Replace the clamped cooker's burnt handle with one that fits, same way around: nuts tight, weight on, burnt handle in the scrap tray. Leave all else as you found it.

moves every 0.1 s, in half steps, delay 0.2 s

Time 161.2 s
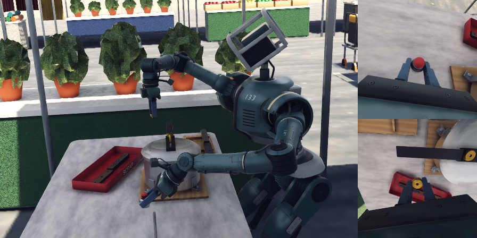C517 R465644720500600501531501405024e495599785 L460685600426567507509500600031e570637567

R536500384497448499500e480484402
R538500385497450499500e485490399
R538500385498450501500e489496394
R536500384500448500500e496500390
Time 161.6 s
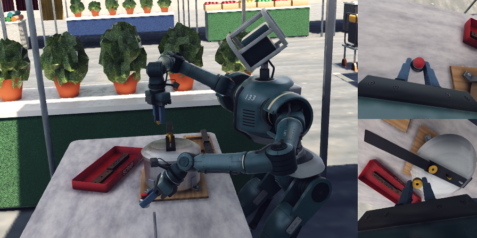C517 R474644692500600500569500427024e488596764 L460684600426567507509500600031e570637567

R534500395499452498500e503504397
R528500412497462499500e507506416
R518500445498474501500e507504446
R509500476
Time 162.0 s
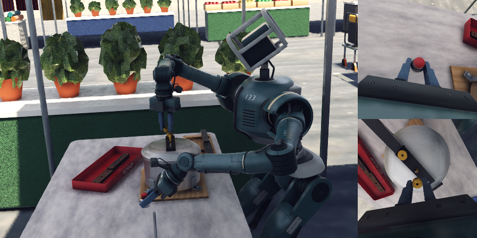C517 R482644667501600501591500458024e487595741 L460685600426567507509500600031e570637567

hold
hold
hold
R498518501
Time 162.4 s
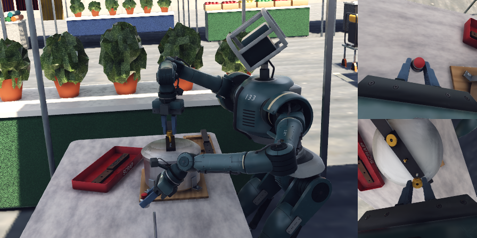C517 R484644660500600500595500468024e488596734 L460684600426567507509500600031e570637567

R498536501
R498538501
R500528500
hold
